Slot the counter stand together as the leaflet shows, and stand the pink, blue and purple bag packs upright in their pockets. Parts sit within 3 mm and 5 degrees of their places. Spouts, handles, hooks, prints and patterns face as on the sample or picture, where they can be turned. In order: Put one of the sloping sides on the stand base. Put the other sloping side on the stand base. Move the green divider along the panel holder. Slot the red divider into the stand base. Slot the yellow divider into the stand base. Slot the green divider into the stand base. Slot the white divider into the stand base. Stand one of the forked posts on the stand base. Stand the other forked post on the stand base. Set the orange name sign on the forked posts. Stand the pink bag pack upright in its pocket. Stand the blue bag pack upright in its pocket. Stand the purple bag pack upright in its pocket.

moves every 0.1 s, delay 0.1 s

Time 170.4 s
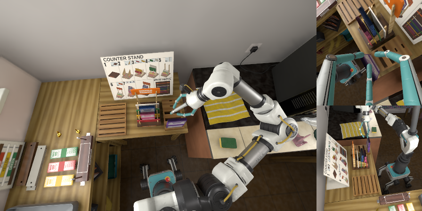C568 R526662308456590497574538555033t500478699i520512700m480512699e631635280

R512498495510478501500
R512497494510479501500
R512497494510479500500
R512497495510479500500
R512497495510478500500
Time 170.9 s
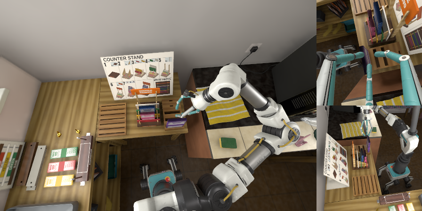C568 R531661306456590497553528580033t500478699i520512700m480512699e634638276

R512498495510478501500
R512498495510478501500
R512498495510479501500
R512497495510479501500
R512497495510479500500e509501487
